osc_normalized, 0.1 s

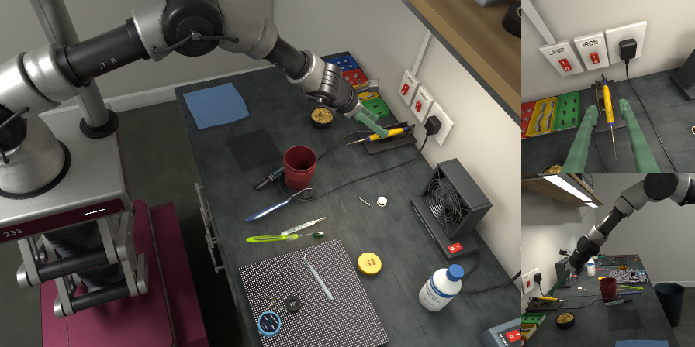R 81 834 88, 2 69 -73, 100 -3 0, 41. Camera 725 290 919, -57 19 -80, 31 95 1

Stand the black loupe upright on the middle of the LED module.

[0.071, -0.077, 0.059, 0.007, 0.006, -0.014, 0.15]
